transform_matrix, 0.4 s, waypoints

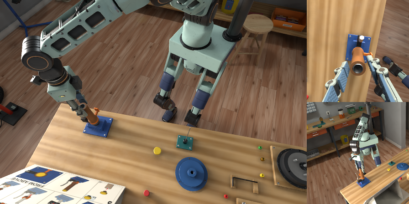R 593 -192 994, 0 0 -100, -69 -72 0, 45. Base. Camera 684 247 1574, -39 -32 -86, -57 82 -5
matrix: 0.720 -0.694 -0.001 0.593 -0.694 -0.720 -0.002 -0.192 0.001 0.002 -1.000 0.994; gripper: 0.045
base: 0.000 0.000 0.000

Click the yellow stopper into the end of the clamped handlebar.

matrix: 0.720 -0.694 -0.001 0.592 -0.694 -0.720 -0.002 -0.187 0.001 0.002 -1.000 1.018; gripper: 0.049
